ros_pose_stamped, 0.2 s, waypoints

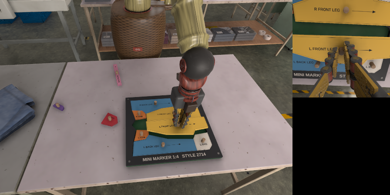R 762 184 881, 0 0 -100, -17 98 0, 11. Base. Camera 1087 53 1401, -65 1 -76, 0 100 1
pose: {position: {x: 0.7618, y: 0.1837, z: 0.8814}, orientation: {x: -0.087, y: 0.996, z: -0.001, w: 0.001}}
gripper: {position: 0.0110}
base: {forward: 0.0000, left: 0.0000, turn_left: 0.000}

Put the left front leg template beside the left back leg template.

pose: {position: {x: 0.7598, y: 0.1920, z: 0.8653}, orientation: {x: -0.078, y: 0.997, z: -0.002, w: 0.000}}
gripper: {position: 0.0000}
base: {forward: 0.0000, left: 0.0001, turn_left: 0.000}
